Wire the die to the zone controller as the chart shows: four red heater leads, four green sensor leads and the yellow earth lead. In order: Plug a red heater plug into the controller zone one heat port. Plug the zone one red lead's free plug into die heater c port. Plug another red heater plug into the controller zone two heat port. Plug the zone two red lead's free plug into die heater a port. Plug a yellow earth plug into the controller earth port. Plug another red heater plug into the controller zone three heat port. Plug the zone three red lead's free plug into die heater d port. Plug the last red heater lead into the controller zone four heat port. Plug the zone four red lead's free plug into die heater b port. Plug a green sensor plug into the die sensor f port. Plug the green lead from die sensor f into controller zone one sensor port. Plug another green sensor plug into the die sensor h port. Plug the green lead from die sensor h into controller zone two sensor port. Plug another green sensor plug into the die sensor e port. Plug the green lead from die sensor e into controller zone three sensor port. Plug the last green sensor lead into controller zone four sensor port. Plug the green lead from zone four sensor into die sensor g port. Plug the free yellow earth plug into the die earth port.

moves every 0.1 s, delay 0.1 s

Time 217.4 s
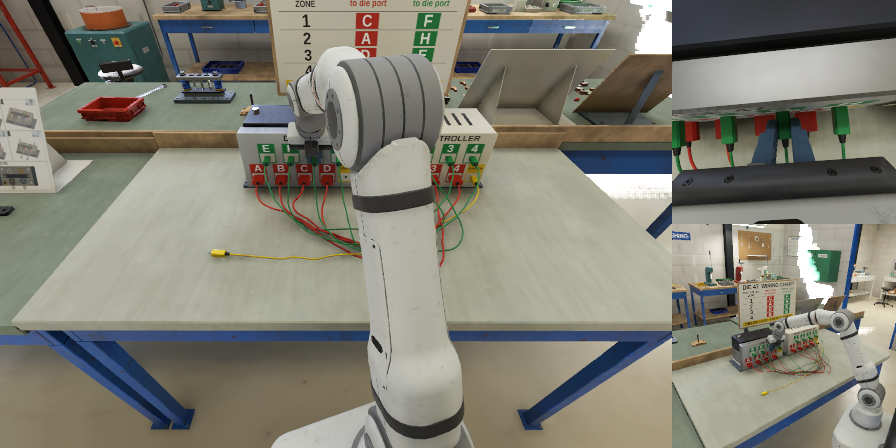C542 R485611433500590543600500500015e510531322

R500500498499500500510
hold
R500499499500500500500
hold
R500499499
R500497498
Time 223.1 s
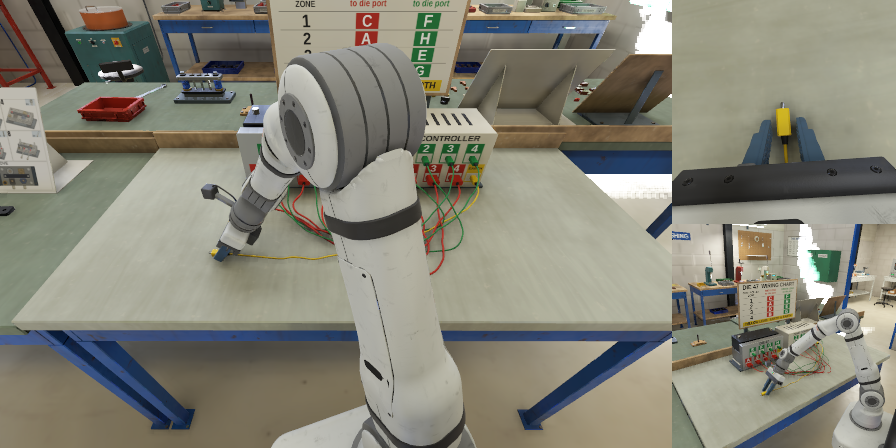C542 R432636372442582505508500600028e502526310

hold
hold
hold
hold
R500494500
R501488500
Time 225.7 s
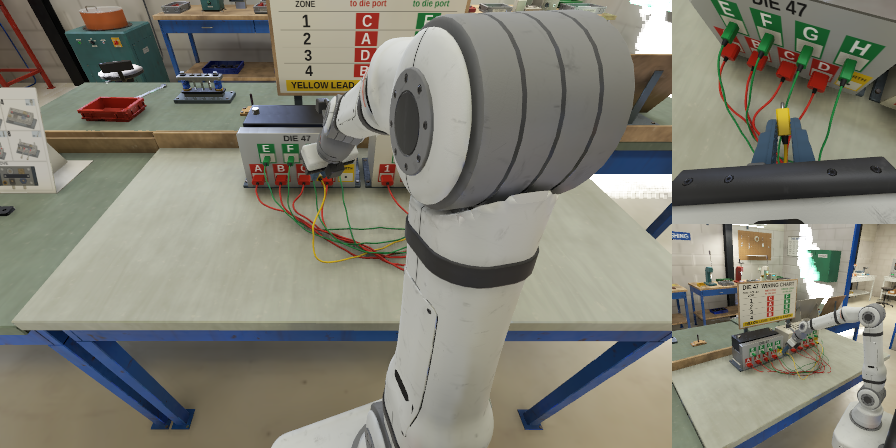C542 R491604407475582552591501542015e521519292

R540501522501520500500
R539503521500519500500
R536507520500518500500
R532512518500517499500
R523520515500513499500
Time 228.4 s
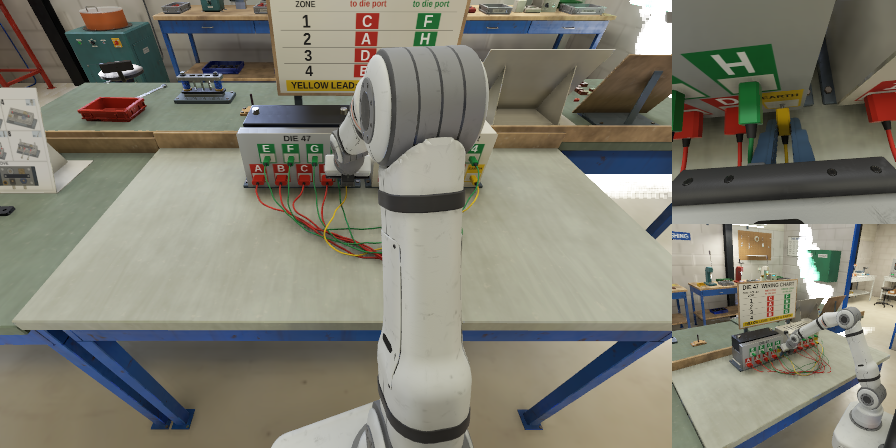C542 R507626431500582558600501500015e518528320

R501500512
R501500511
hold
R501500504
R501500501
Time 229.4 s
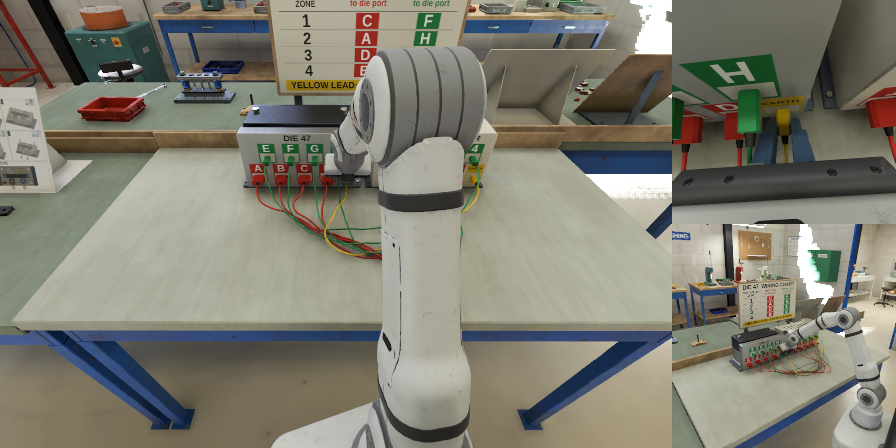C542 R507626432499581559600501500015e518529320

hold
hold
R499499499
R499499498
R499499495
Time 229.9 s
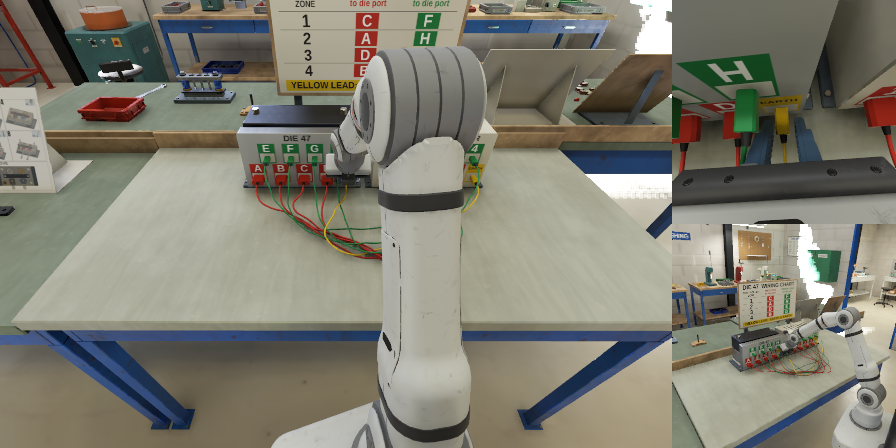C542 R507626432500581558600500500024e518529320

R499497490
R500494485
R503490481
R507486479
R510480478
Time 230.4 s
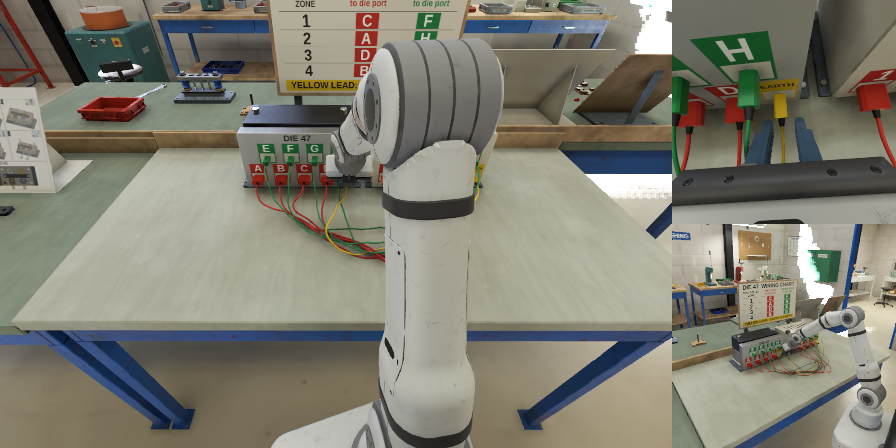C542 R508624426500581558600500500025e519526315

R510474479
R509468480
R508463480498500500500
R507460478496500501500
R508460475495500501500
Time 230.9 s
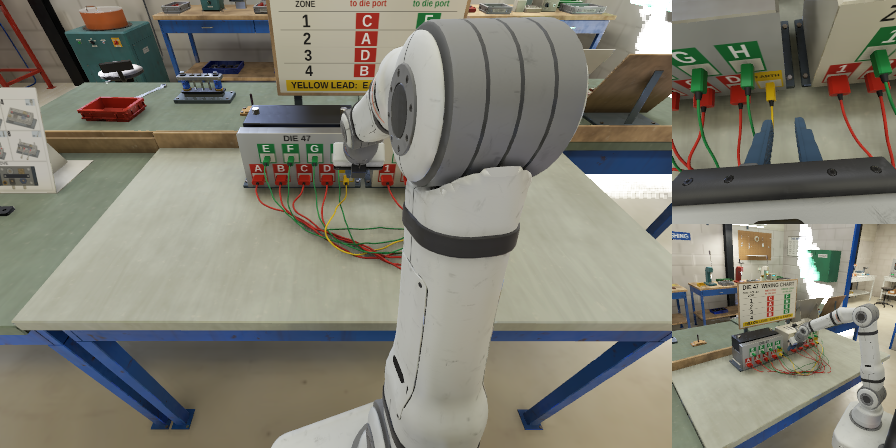C542 R512608415500582557600500500025e522520300

R509461471493500500504
R511462467491500500500
R512462466490500500532
R513463465490500500500
R511464467491500500540
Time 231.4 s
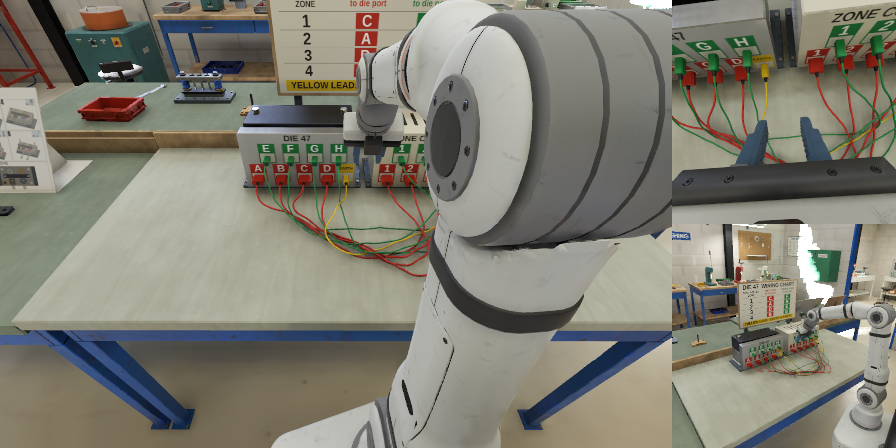C542 R518589400499589546600501500042e524517284

R510467469491500500540
R509473475493500500540
R507481483495500499540
R504490491497501499536
R501496497
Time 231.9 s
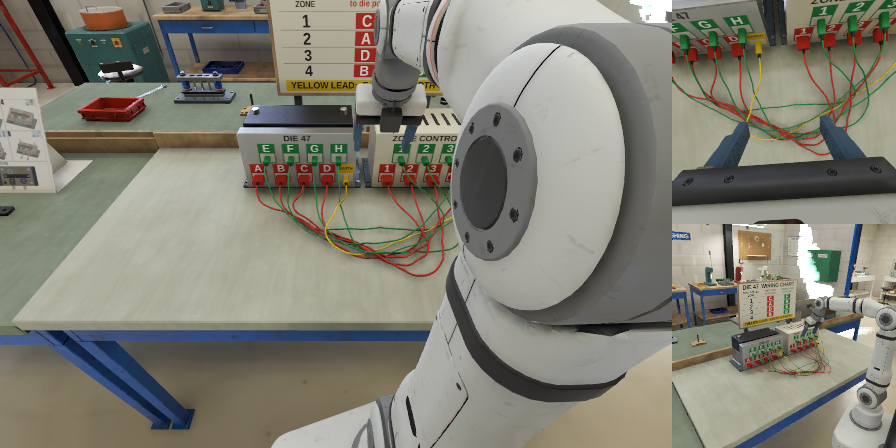C542 R522575387500594535600500500087e525517274

R500499499499500500500
hold
R501500500
hold
hold
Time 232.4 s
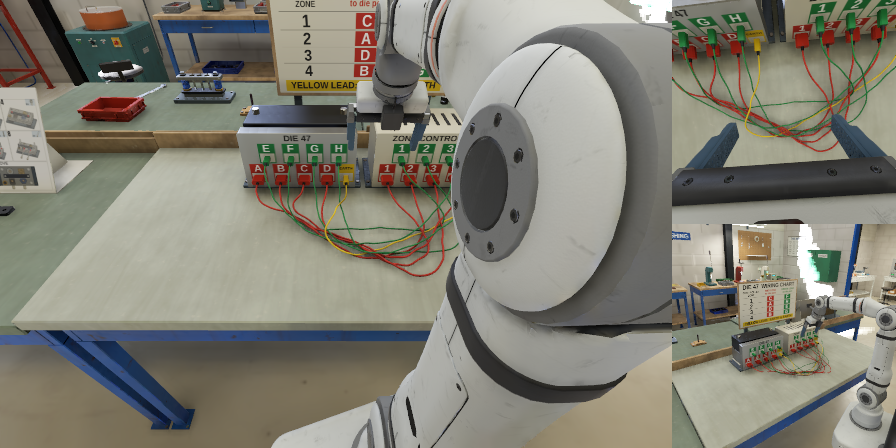C542 R522575386500594534600500500110e525517273

hold
hold
hold
hold
hold
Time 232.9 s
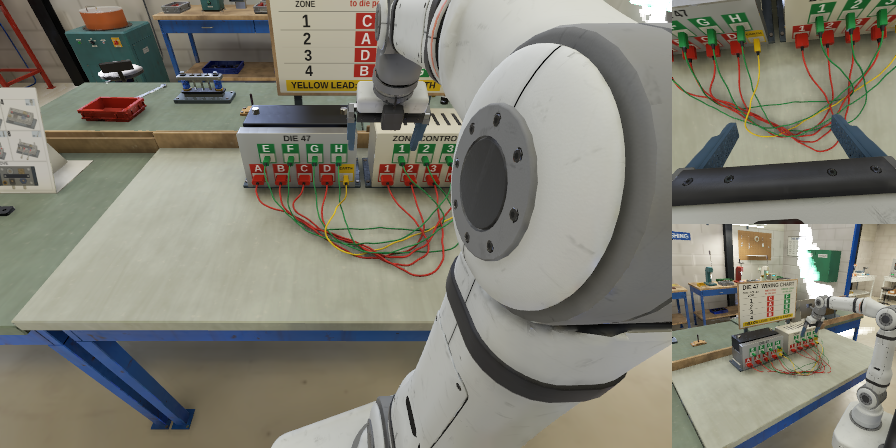C542 R522575386500594534600500500110e525517273

done
